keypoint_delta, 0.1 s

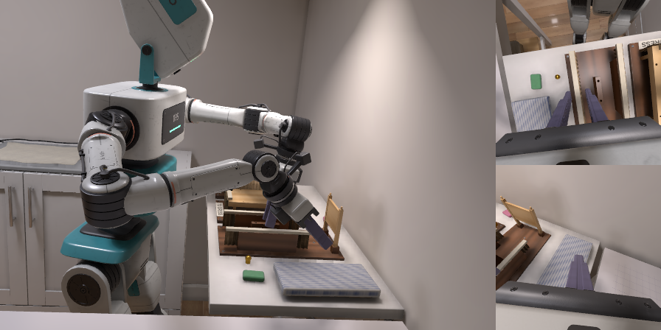R 219 428 940, 66 71 26, 36 0 -93, 0. L 104 464 1132, -17 99 -3, -10 1 99, 36. Base. Camera 1473, 3 27 96, 100 -10 0

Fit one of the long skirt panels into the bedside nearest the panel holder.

R500500500500500500500500500 L499510499 B500500500
